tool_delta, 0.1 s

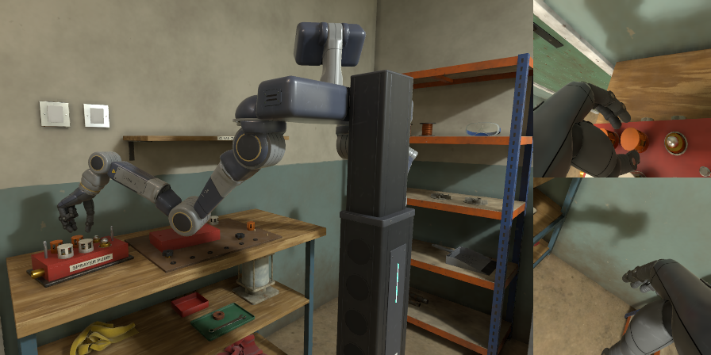R 532 284 1443, 0 100 0, -67 0 74, 96, tips 15 -12 123, 21 106 124, 4 106 125, -13 107 122, -28 104 102. L -583 284 941, 0 100 0, 99 0 -15, 36, tips 15 -21 124, 24 -72 125, 7 -72 125, -10 -43 56, -22 -41 51. Base. Camera 398, 0 13 99, 100 0 0

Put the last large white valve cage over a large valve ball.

R500500500 L529532482500500507515t500508500i500492500m500492500r500502506l501502505 B500500500
